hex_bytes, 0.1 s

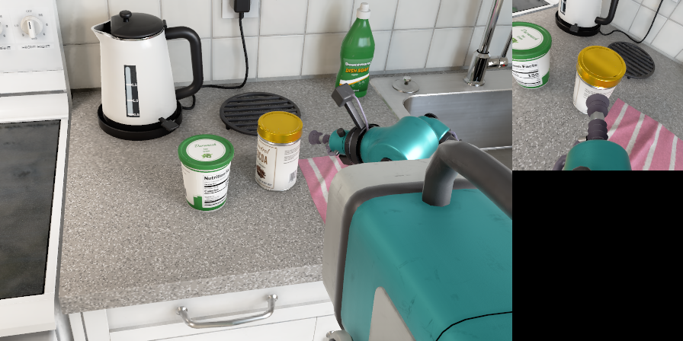R 122 539 818, -60 37 71, 56 -44 70, 40. Camera 685, 3 60 80, 100 -5 0

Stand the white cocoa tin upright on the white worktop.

84081D7C7845785803000
